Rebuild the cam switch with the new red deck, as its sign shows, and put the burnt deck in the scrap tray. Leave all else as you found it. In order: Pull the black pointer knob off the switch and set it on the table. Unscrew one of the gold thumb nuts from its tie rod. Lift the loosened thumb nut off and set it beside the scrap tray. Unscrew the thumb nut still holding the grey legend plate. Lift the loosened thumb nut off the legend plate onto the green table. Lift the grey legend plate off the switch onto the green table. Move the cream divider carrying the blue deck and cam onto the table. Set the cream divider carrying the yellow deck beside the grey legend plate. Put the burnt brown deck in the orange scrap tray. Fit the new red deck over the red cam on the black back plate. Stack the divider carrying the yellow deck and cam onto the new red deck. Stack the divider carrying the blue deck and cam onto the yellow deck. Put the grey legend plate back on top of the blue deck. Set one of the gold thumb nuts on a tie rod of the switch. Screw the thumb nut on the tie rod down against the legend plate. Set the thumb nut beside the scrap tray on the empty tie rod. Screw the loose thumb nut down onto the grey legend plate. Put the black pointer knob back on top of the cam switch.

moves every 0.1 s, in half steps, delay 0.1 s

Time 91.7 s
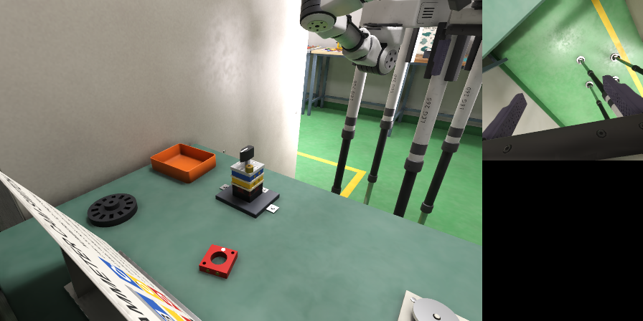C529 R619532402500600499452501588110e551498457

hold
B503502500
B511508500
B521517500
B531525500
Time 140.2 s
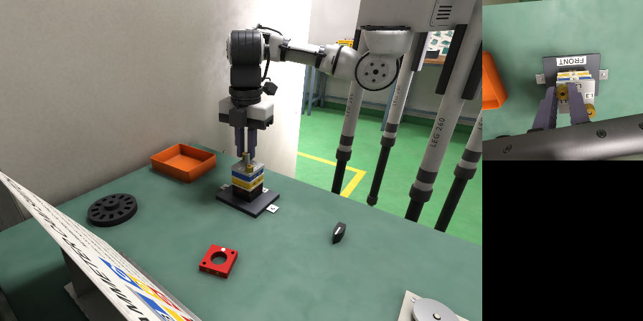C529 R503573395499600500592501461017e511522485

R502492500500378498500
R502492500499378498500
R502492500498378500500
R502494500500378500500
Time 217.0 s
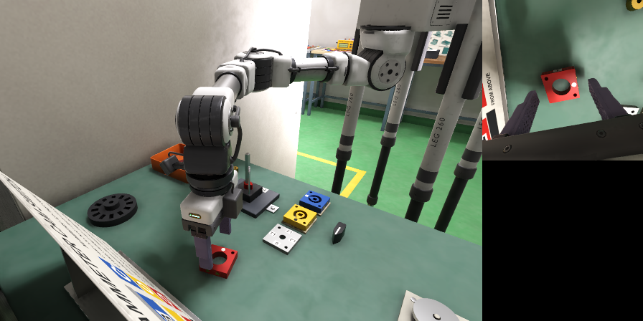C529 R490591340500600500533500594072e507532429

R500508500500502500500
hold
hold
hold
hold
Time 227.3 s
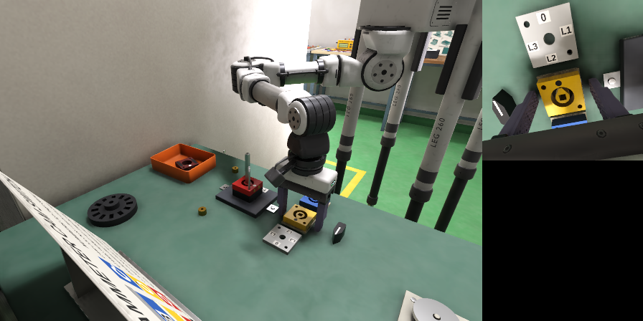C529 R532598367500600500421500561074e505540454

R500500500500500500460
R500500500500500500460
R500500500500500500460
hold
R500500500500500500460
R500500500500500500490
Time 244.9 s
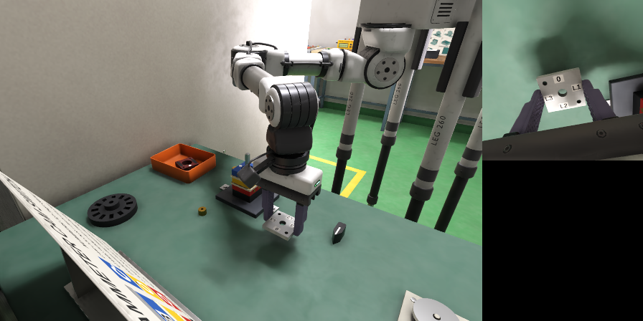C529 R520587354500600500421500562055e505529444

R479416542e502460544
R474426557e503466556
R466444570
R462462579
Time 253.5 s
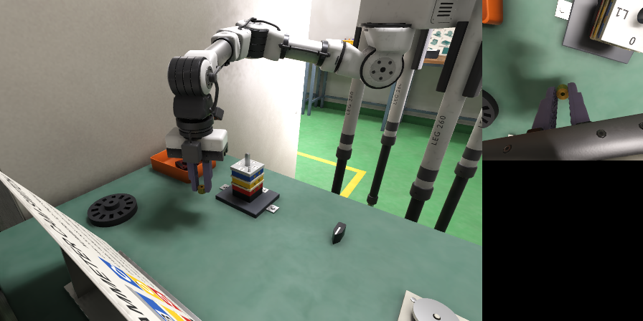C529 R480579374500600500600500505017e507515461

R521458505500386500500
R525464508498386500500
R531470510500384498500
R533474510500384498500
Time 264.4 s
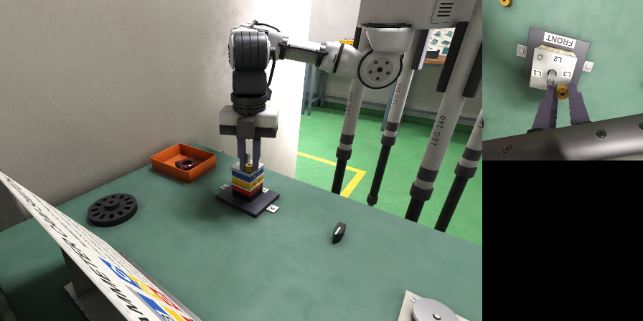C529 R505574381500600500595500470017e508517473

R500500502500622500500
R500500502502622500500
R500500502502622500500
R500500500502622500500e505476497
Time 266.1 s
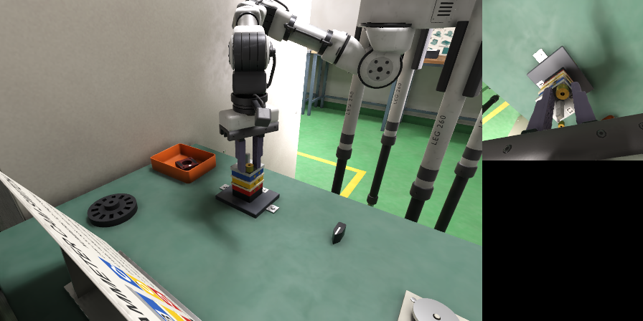C529 R505574382500600500411499454027e512501471

R500478500500470500500
R500460500500438500500e492526506
R500462500500408500500e486548507
R498478501500390498500e486548507
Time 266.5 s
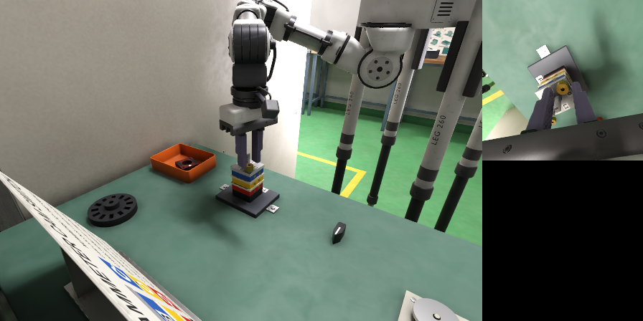C529 R505568382500600500430499428027e511506472

R498490500500380500500e490534500
R500496498500378500500e494520501
R502500500500378500500
R500502500500378500500
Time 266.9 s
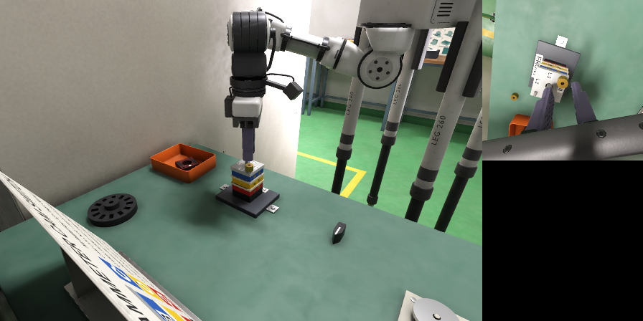C529 R505566382500600500499500400027e510510472

R500502500500378500500
R500500500500378500500
R500500500498378500500
R500500500499378498500
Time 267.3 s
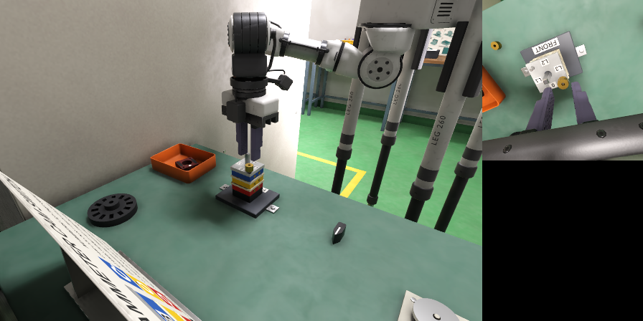C529 R505566382500600500577500437027e508515472

R500500500500378500500
R500500500500378500500
R500500500500376500500
R500500500500376500500
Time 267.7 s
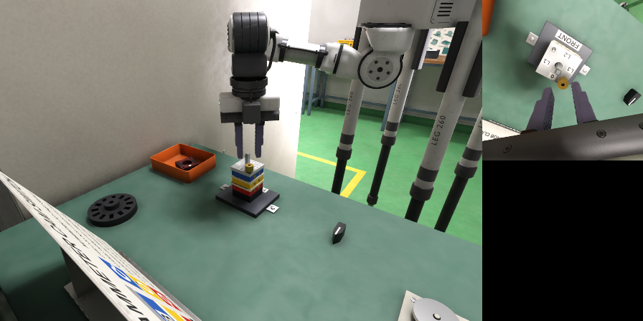C529 R505566382500600500598500521027e507520472

R500500500500378500500e498512500
R500500500500378500500
R500500500500378500500e502486500
R500500498500378498500e503480505
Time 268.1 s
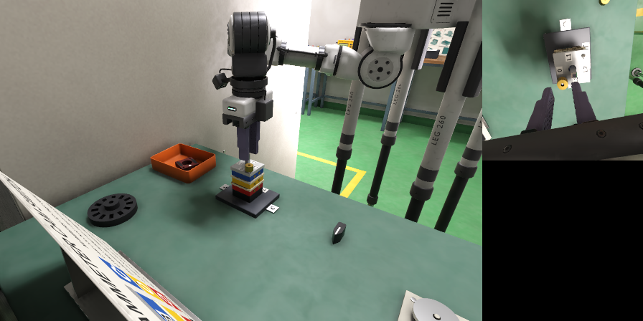C529 R505566382500600500533500594027e507522471

R500500500500378498500
R500502500498378500500
R500506500498378500500
R500512500500382500500
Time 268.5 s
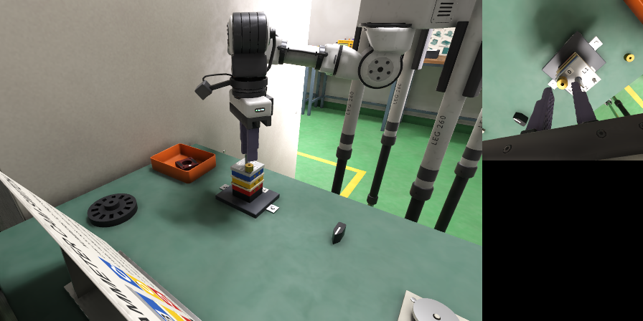C529 R505566382500600500457500590027e507523472

R500530500500408500500
R500544500500440500473
R500534500500470500500
hold
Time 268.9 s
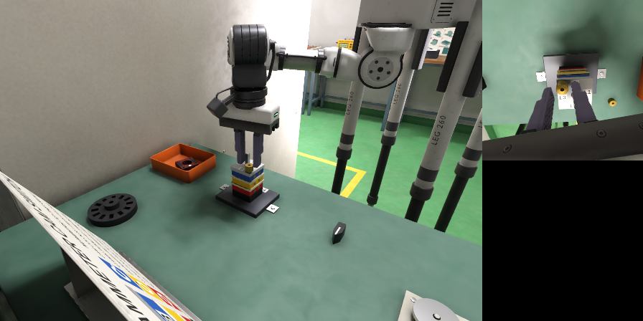C529 R505572382500600500410500544027e507528472

R502500500500498500500
hold
hold
R500498500500508500500
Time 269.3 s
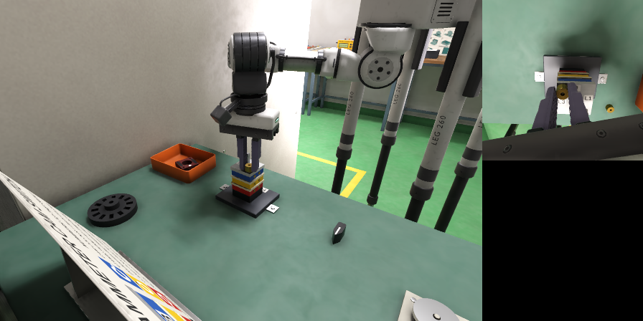C529 R505574382500600500408500539017e507529472

R500500500500550500500
R500500500500596500500
R500500502502618500500
R500500502502622500500
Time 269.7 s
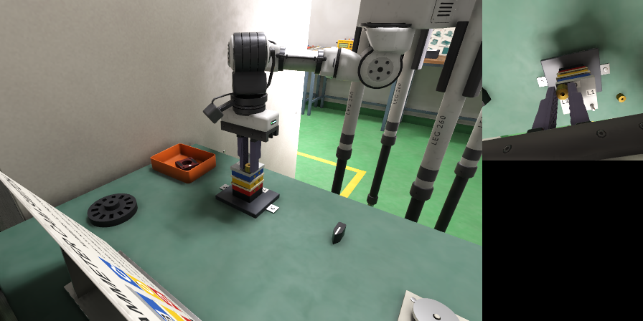C529 R505574382500600500435500576016e507527472

R500500502502622500500
R500500500502622500500
R500500500502622500500e500490498
R500500500502622500500
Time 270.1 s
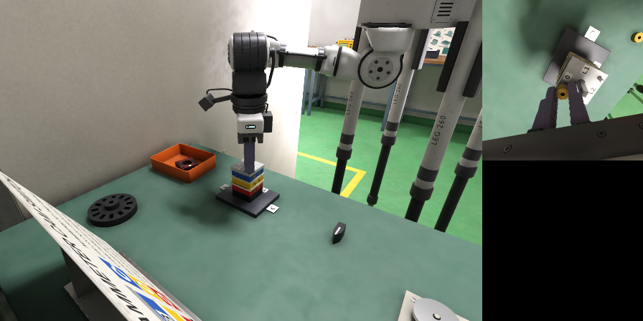C529 R505574382500600500508500600016e507525472

R500500502502622500500
R500500502502622500500
R500500500502624500500
R500500500502624500500
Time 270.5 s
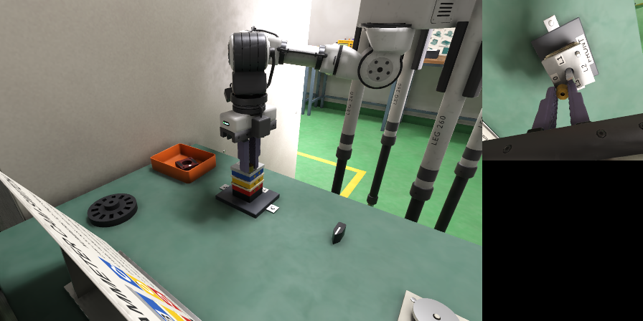C529 R505574382500600500583500556016e507522473

R500500500500622500500
R500500500500622500500
R500500500502622500500
R500500500502622500500e502484499
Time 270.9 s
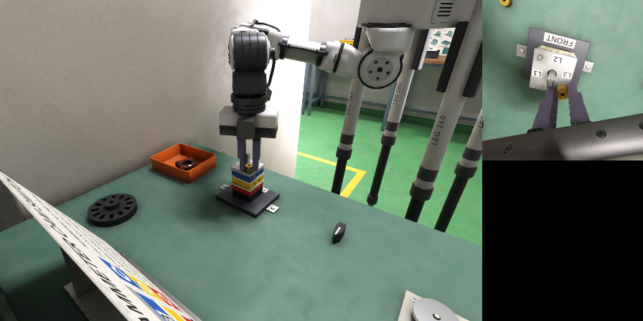C529 R505574382500600499591500459016e508515473

R500500500502622500500
R500500500500622500500
R500500502502622500500
R500500500502622500500
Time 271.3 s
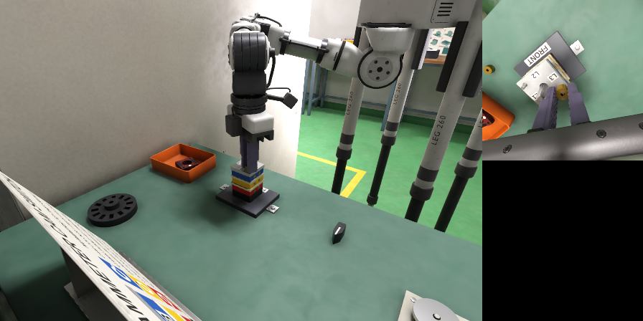C529 R505574382500600500525500403016e509511472

R500500500502622500500
R500500500502622500500
R500500502502622500500
R500500502502614500500
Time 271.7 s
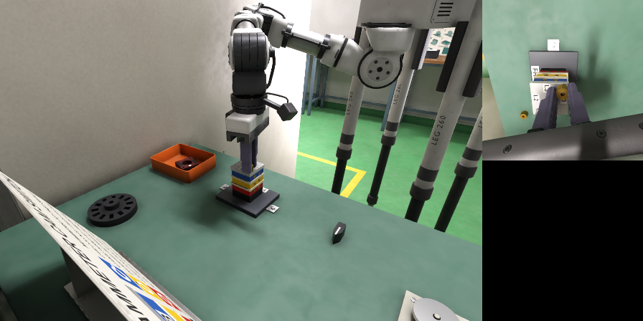C529 R505574381500600499440499420016e511504472

R500500502502574500500
hold
hold
hold
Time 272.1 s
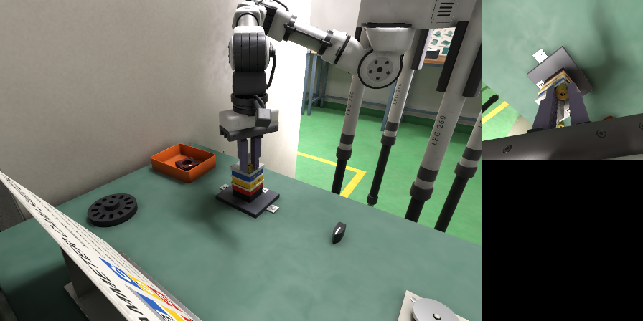C529 R505574381500600499412500453016e512501471

R500500500500500500511
hold
hold
hold
hold
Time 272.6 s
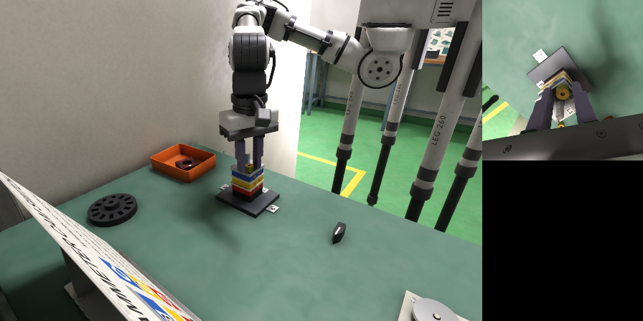C529 R505574382500600499412500453027e512501471

hold
R500486500500484500500
R500464500500456500500e499506504
R500458500500424500500e488540507
R500470502500398500500e484552506
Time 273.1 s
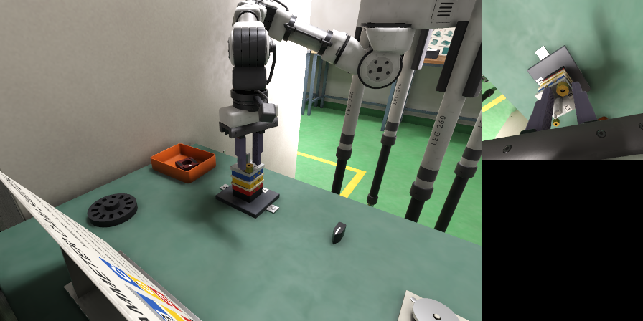C529 R505570381500600500419499441027e512501472

R498486501500382500500e487542501
R498494500500378500500e492528500
R500498498500378500500e495514495
R500502500500378500500
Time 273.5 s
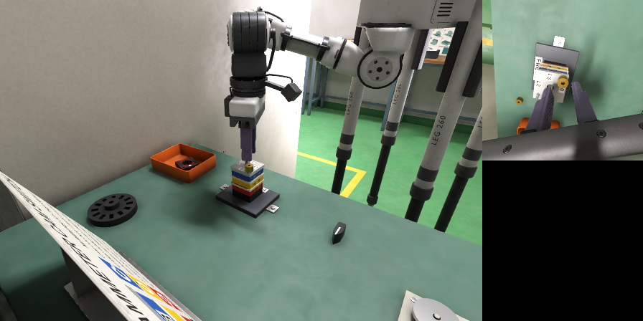C529 R505566382500600500499500400027e509511473

R500502500500378500500
R502500500500378500500
R500500500500378500500
R500500500500378500500
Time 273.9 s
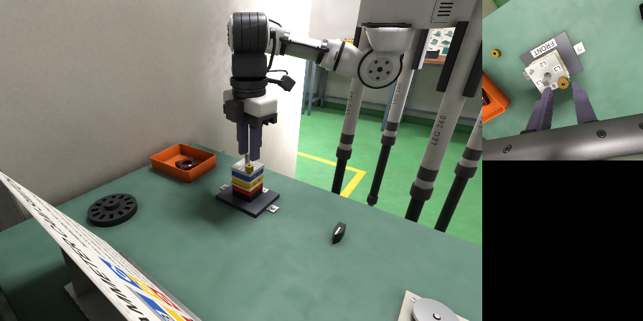C529 R505566382500600500570500428027e509514472

R500500500500378498500
R500500500500376498500
R500500500498376500500
R500500498498378500500e496526499
